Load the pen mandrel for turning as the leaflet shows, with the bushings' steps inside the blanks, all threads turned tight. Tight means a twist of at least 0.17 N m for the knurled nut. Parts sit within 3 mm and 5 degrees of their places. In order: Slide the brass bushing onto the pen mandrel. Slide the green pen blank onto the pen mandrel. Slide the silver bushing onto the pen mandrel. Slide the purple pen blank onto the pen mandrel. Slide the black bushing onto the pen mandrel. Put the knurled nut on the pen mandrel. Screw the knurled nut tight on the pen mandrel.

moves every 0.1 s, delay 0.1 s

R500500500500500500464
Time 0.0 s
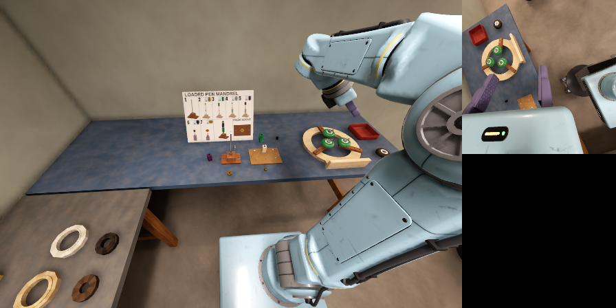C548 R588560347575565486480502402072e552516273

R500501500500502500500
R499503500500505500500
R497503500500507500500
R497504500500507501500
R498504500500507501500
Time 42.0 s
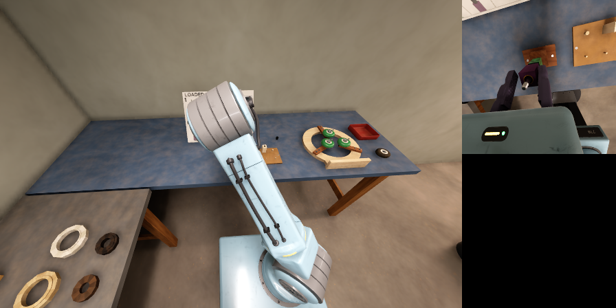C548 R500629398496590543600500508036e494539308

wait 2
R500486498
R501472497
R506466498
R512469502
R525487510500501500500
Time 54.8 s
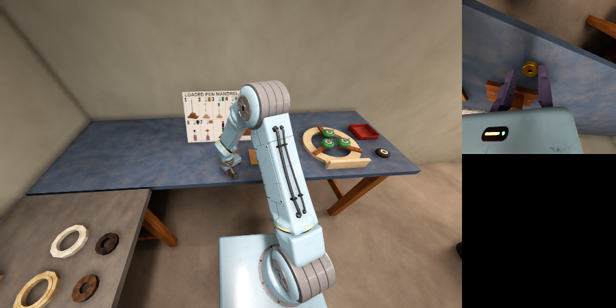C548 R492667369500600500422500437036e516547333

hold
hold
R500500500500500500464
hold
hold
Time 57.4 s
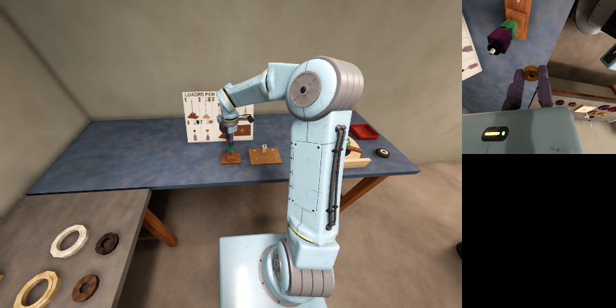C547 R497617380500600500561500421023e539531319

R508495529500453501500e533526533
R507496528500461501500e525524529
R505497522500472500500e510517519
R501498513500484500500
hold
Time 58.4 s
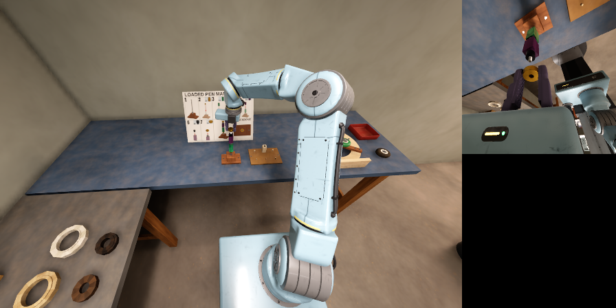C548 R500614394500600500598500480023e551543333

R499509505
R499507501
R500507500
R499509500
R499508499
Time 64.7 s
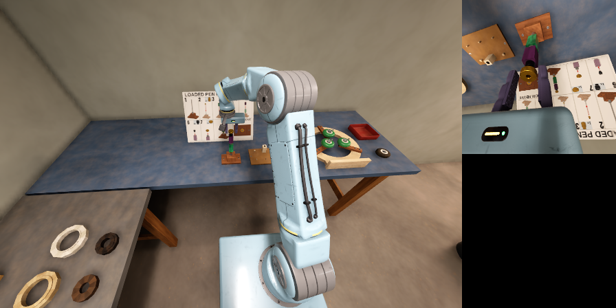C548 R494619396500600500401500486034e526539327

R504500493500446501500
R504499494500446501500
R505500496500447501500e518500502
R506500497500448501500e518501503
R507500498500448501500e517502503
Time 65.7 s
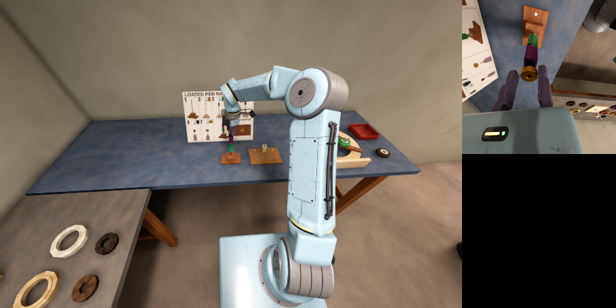C548 R499619393500600500555500417034e543540330

R504500505499450501500
R503501506499451501500e514510511
R502500506500451501466e516513513
R500500505500464500500e513512511
R498500503500484500500
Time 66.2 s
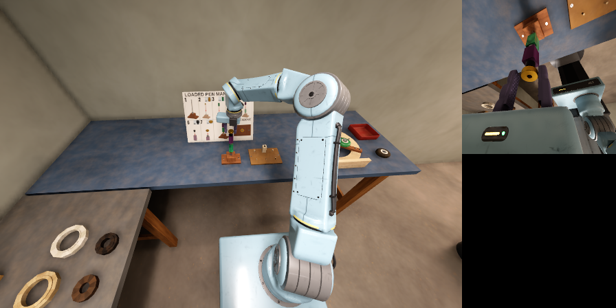C548 R501619396500600500600500494029e551545335

R498500500
R499500500500500500500
hold
R500500500
hold
R500500498500514500500
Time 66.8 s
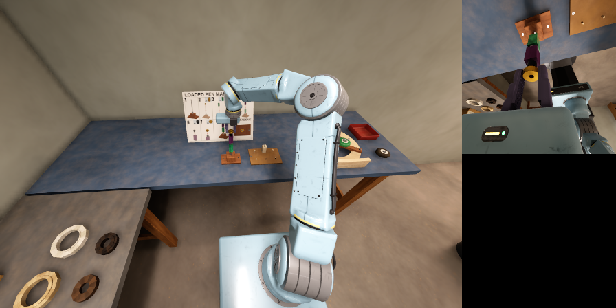C548 R500619397500600500600500501023e552547337

R499500496500535500500
R498500495500547499500
R497500495500550499500
R496500496500551499500
R496500496500551499500
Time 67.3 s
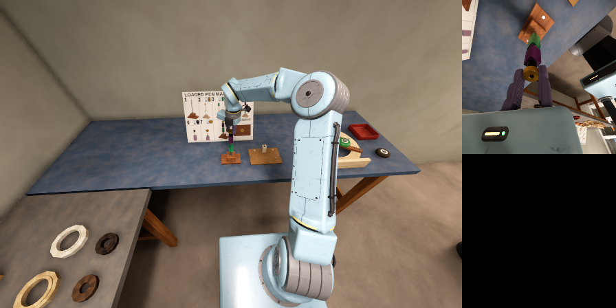C548 R500619395500600500576500435023e548543334

R495501497500551499500
R495501498500551499500e488497496
R494501499500551499500e488498497
R494501501500551499500e486498497
R494501502500553499500e485498498
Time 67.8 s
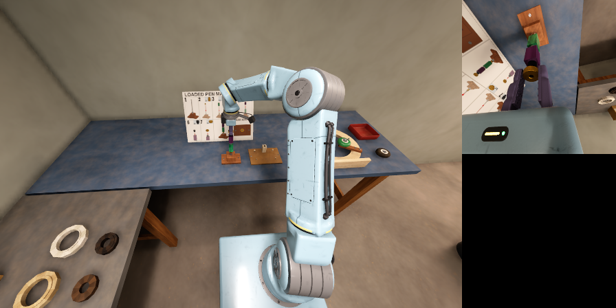C548 R497619393499600500488500401023e542540331

R495501503500553499500
R495501504500552499500
R496501505500554499500
R497501506500554499500
R498501506500554499500
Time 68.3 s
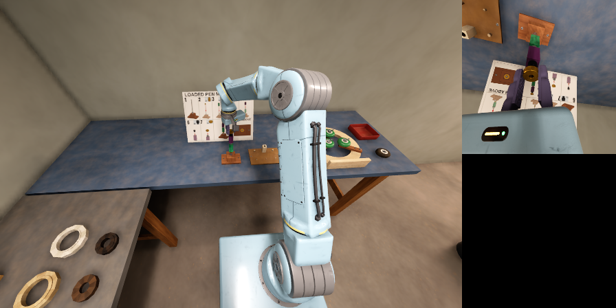C548 R495619395499600500409499458023e534539329

R500501507500554499500
R501501507500556498500
R502501507500556498500
R504501506500556498500
R505501505500555498500
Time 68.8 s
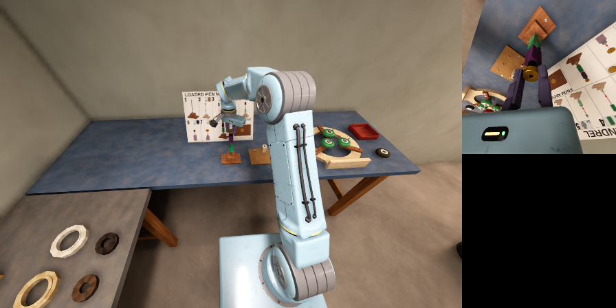C548 R495619398499600500419500558023e526540328

R505501504500555499500e491501499
R506501503500555499500e492500498
R507501502500556499500e490500497
R507501500500556498500e488500496
R507501499500557498500
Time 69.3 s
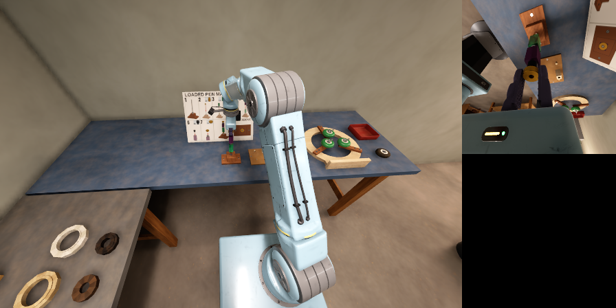C548 R498619399499600500511500599023e520540326

R506501498500556499500
R505501497500556499500
R504501496500555499500
R503501495500556499500
R502501494500556498500
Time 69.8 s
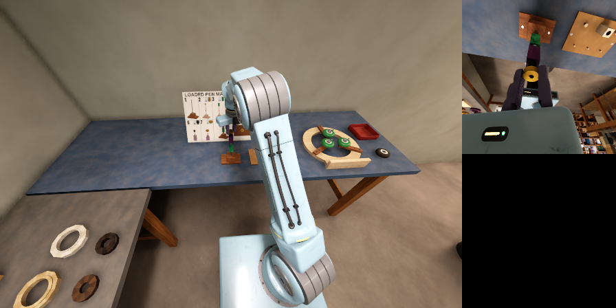C548 R500619398499600500592501539023e513539323

R502500495500543498511
R503500498500520499500
R504500499
hold
hold
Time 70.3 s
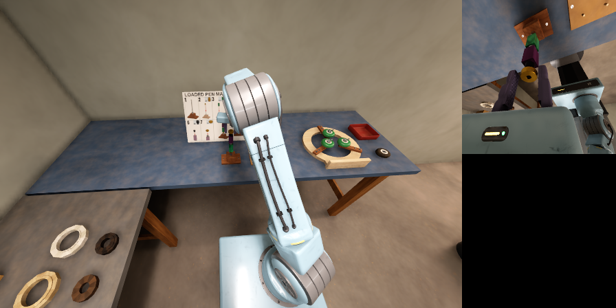C548 R501619396500600500599500489034e508539320

R500500500500500500500
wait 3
R500500503500476500500
R499500506500453500500
R498500508500444501500
R496500507499444501500
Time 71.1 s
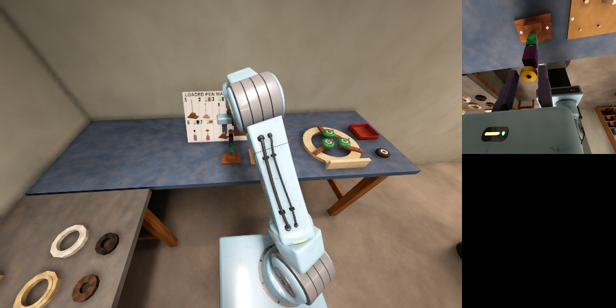C548 R501619397500600500597500524034e511539321

R495500505499444501500
R494501504500445501500
R494500503500444501500
R493500502500443501500
R493500501500444501500
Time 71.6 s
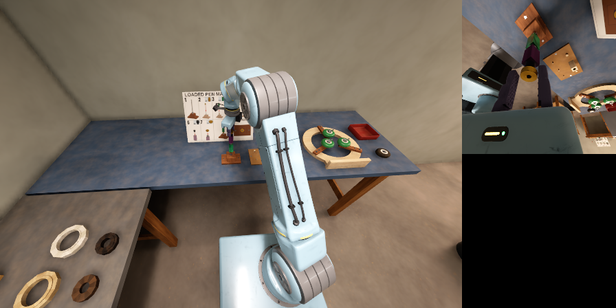C548 R499619400500600500526500597034e518540326

R493500499500445501500
R493500497500445500500
R494500495500445500500
R495500494499444501500
R496500494499444501500
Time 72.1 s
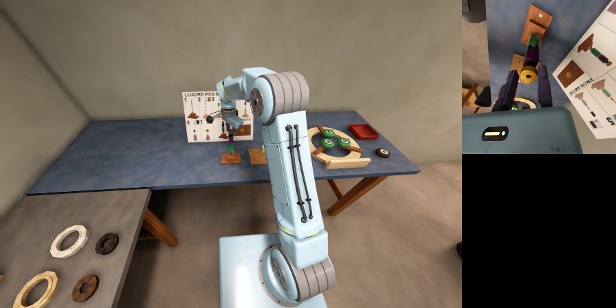C548 R495619399500600500428500569034e523540328

R498500493500444501500
R499500493500444501500e516498501
R501500493500444501500e517499502
R502501493500444501500
R503500493500446500500
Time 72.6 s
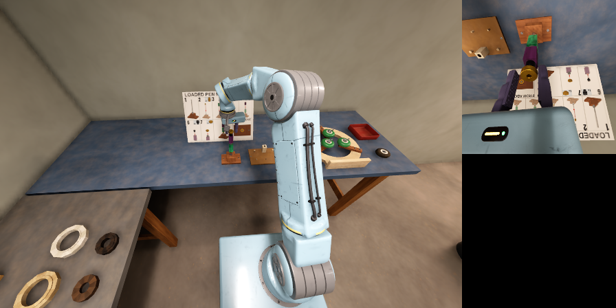C548 R494619395500600500405500470034e531539329

R505499495500447500500
R506500496500447501500
R507500497500447501500
R507500499500447501500
R507500500499448501500
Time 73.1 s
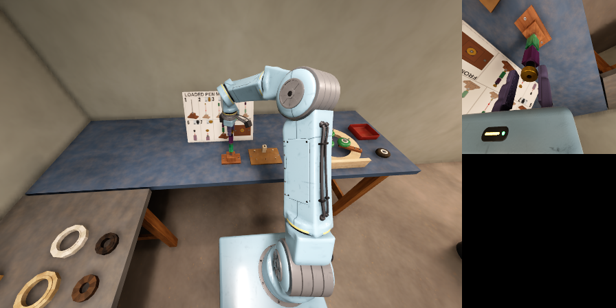C548 R497619393500600500476500403034e539539329

R507500501499449501500
R506500503500450501500e516506507
R505500504500450501500e516508508
R505500505500450501500
R503500505500450501500
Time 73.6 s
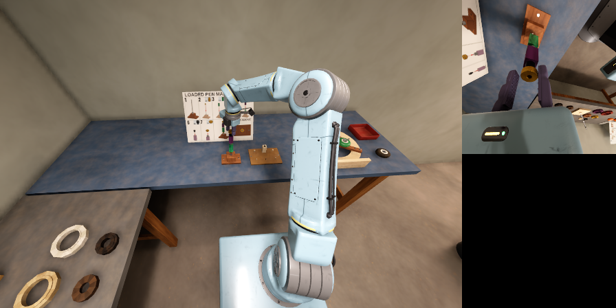C548 R500619394500600500568500426034e547542333

R502500506500450500500
R502500506500453500466e511511510
R499500504500470501500e509510509
R498500502
hold
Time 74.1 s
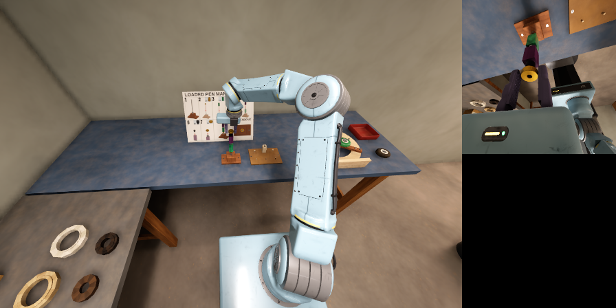C548 R501619396500600500600500500026e553547337

hold
hold
hold
R500500497500520499500
R499500495500541499500
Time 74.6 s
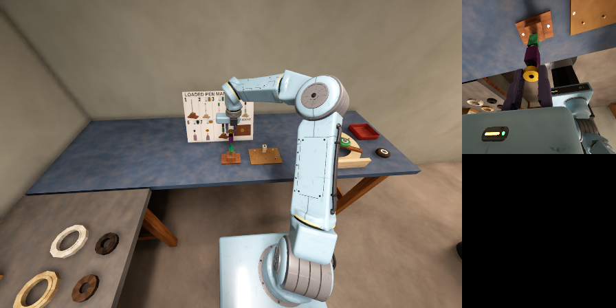C548 R500619397499600500600501501023e553547337

R498500495500550499500
R497500495500550499500
R496500496500550499500
R496501497500550499500e489495495
R495501498500551499500e489496496
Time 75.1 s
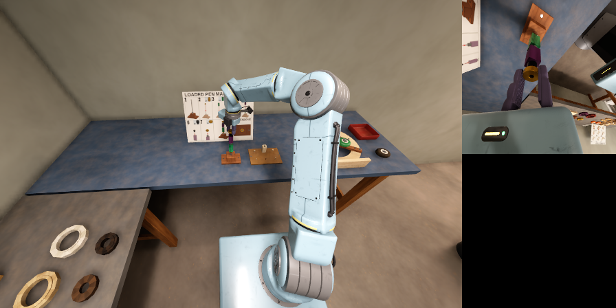C548 R499619394499600500564501424023e547542333

R494501499500552499500e487496496
R494501500499551499500
R494501501499552499500
R494501502500553499500
R495501503500552499500
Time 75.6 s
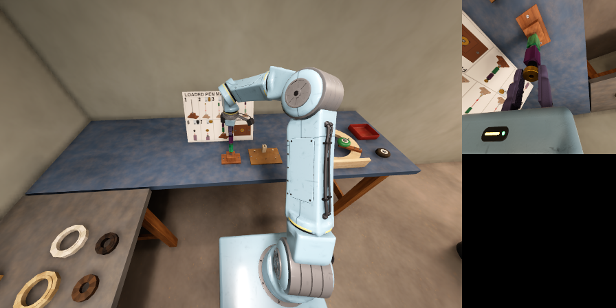C547 R497619394499600500472500404023e540540331

R495501504500553499500
R496501505500554499500
R497501506500554499500
R499501507500555499500
R500501507500554499500e489502501
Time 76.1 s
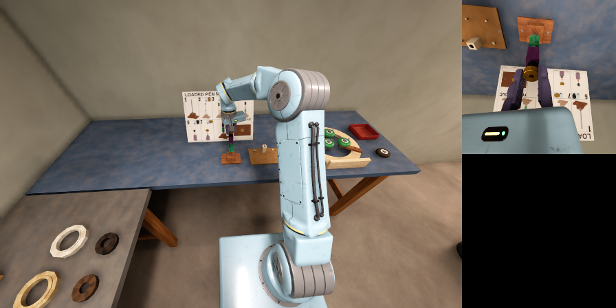C548 R495619395499600500404500474023e532539329

R501501507500555499500e489502501
R503501507500556498500e488501499
R504501506500556498500
R505501505500556499500
R506501504500556499500
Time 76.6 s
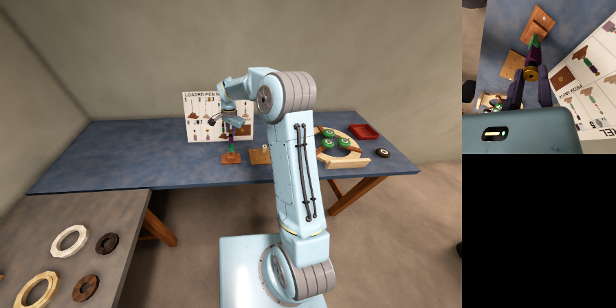C548 R495619398499600500429500571023e526540328

R506501503500557498500
R507501501500556498500
R507501500500556499500
R506501499500556499500
R506501497500555499500
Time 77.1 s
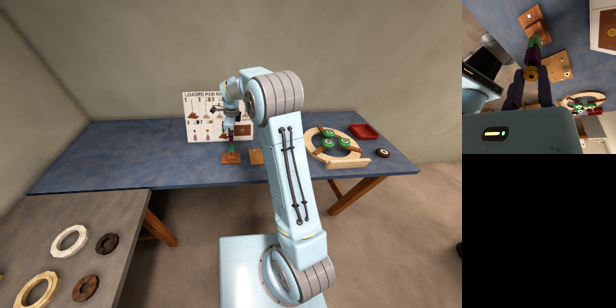C548 R498619399499600500529500596023e519539326

R505501496500555499500e490499494
R504501495499556498500
R503501495499556499500
R502501494500555499511
R502500496500537499500
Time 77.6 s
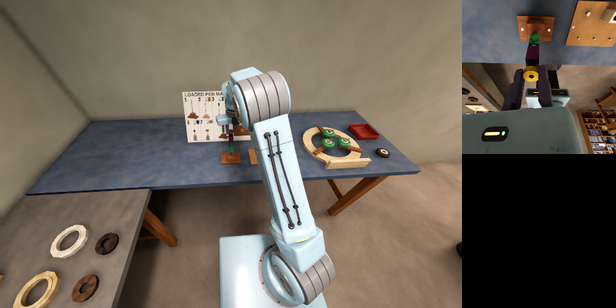C548 R500619397499600500598501522023e512539322

R503500498500514499500
R503500500
hold
hold
R500500503500476500500
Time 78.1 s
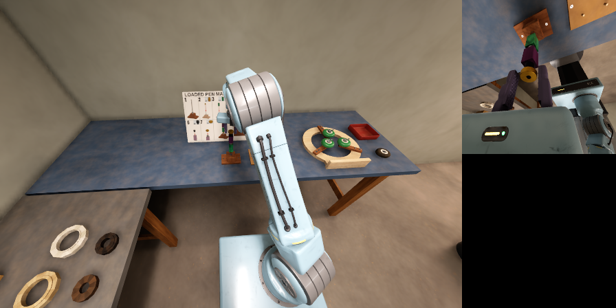C548 R501619396500600500599500489034e509539320

R499500506500453501500
R499500507500445501500
R497500507500444501500
R495500506500444501500
R494501505500444501500
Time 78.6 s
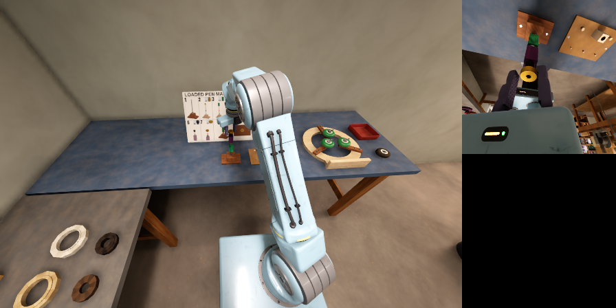C548 R500619399500600500578500562034e515539324

R493500503500445501500
R493500501499445500500
R493500500499444500500
R493500499500444501500
R493500497500444501500
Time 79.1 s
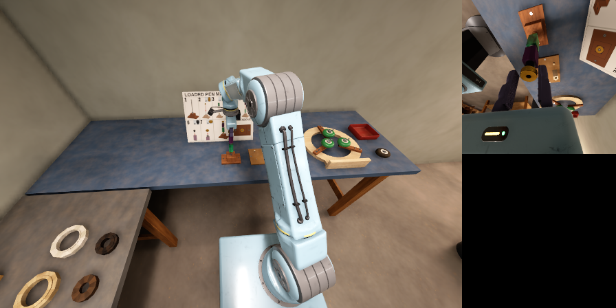C548 R497619400500600500483500599034e521540327

R494500496500445501500
R495500495500445501500
R497500494500444501500
R498500492500444500500
R499500492499445500500
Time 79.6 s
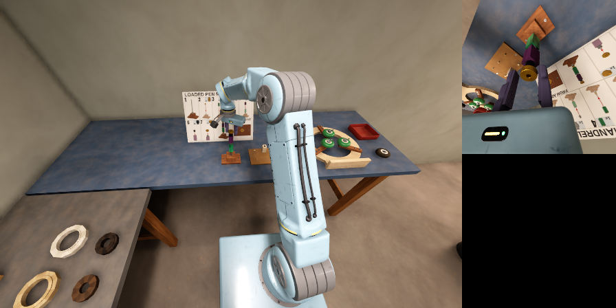C548 R494619398500600500405499532034e527540329

R500500493499444501500e517499502
R502500493500444501500e518499502
R504500494500445501500
R504500495500446501500
R506501496500446501500
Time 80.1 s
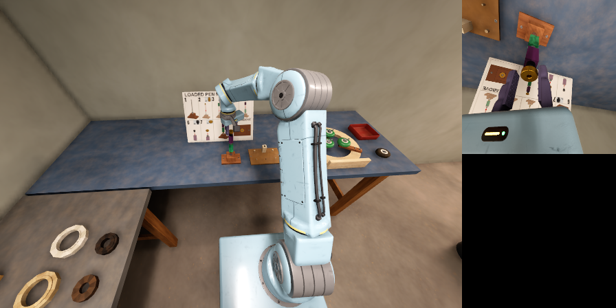C548 R495619394500600500425500434034e535539329

R507500497500447501500
R507499498500448500500
R507500500500449500500
R506500502499449501500
R506500503499449501500
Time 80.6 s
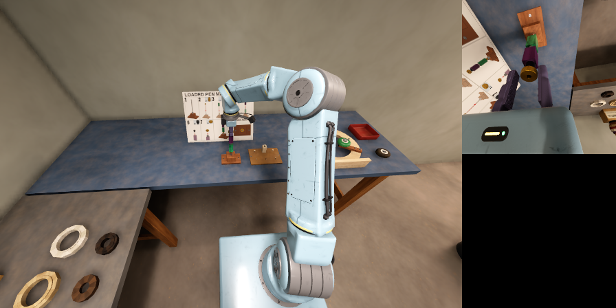C548 R498619393500600501516500401034e543540331

R506500504500449501500e516508508
R505500504500450501500
R504500505500450501500
R502500506500450501500
R501500506499453500466e514514512
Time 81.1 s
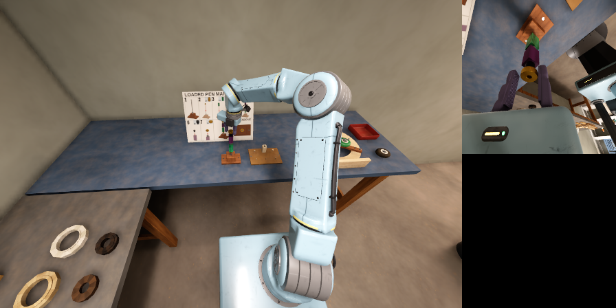C548 R501619395500600500590500457034e550544334

R499500504499470500500e512513511
R498500502500490500500e504506505
R499500500
hold
hold
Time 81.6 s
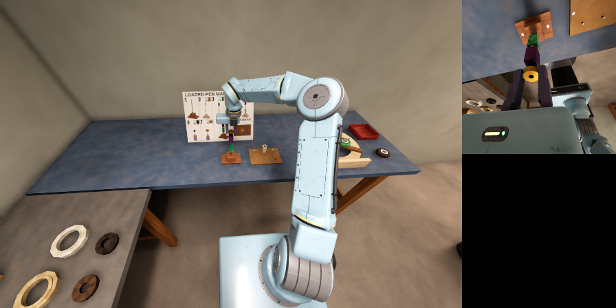C548 R501619397500600500600500502023e554549338

R499500497500521500500
R499500495500541500500
R498500495500549499500
R497500495500551499500
R496500496500550499500
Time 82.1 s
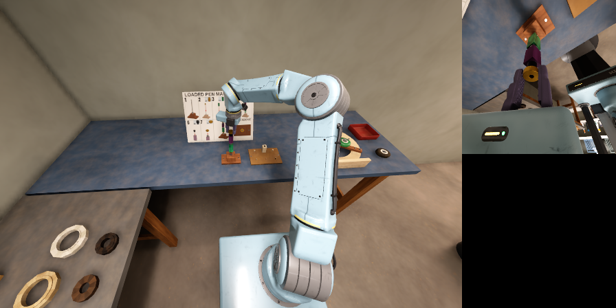C548 R500619395500600500588500453023e552546336

R496500497500550499500e490494495
R495500498500550499500e489495496
R494500499500550499500e486495495
R494500500500552498500e485496496
R494501501500552498500
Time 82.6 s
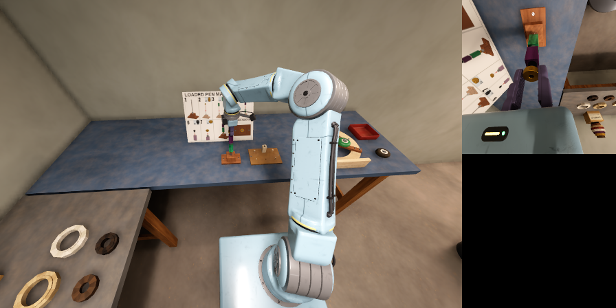C547 R498619394499600500512500401023e546542333

R494501502500553499500
R495501503500553499500
R495501504500554499500
R496501505500553499500
R497501506500553499500
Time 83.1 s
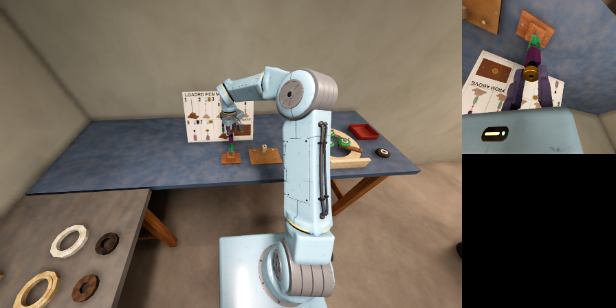C548 R495619394500600500422500437023e538540331

R499501507500554499500
R500501507501555499500
R501501507501555498500e489501499
R502501507500556498500
R504501506500557499500
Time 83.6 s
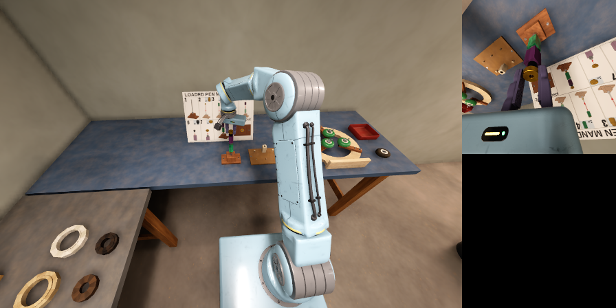C547 R495619397500600500406499534023e530540330

R505501505500556499500
R506501504500556499500
R506501503500556498500
R507501501500556498500
R507501500500556499500
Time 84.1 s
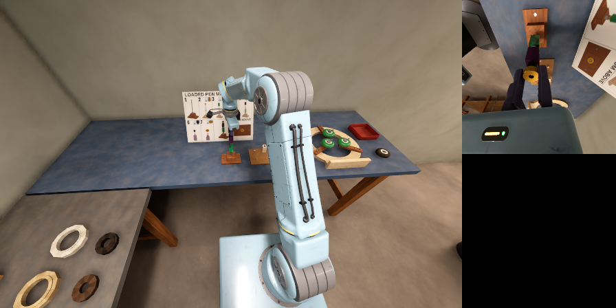C548 R497619399499600500485500599023e524540328

R506501499500556499500
R506501497500556499500e491498495
R505500496500556499500
R504500495500557499500
R503500495500553498500
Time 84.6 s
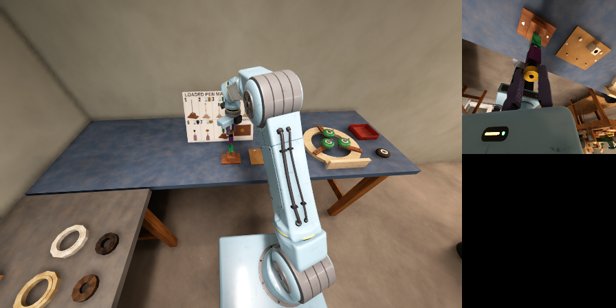C548 R500619398499600500579500561023e518539324

R502500495500548498500
R502500496500538499511
R503500497500520499500e490501496
R503500499
hold
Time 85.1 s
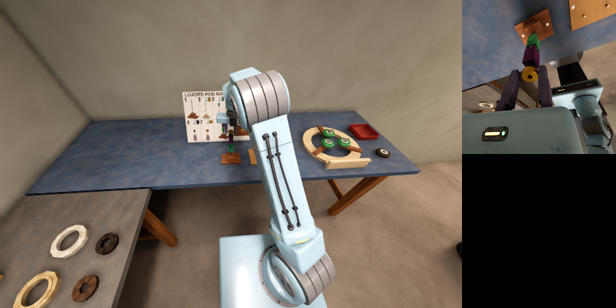C548 R501619396499600500600501490031e511539321

R501500500500500500500
hold
hold
hold
hold
R499500503500476500500
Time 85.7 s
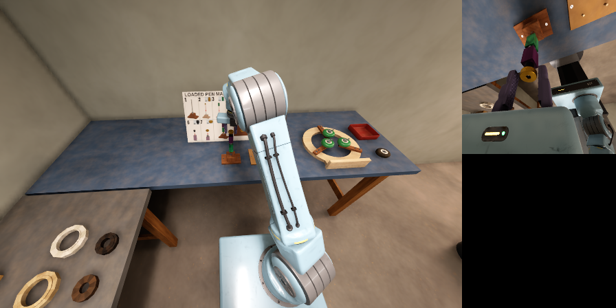C548 R501619396500600500599500489034e511539321

R499500506500452501500
R499501508500444501500
R497500507500445501500
R495500506500444501500
R495500504499444500500
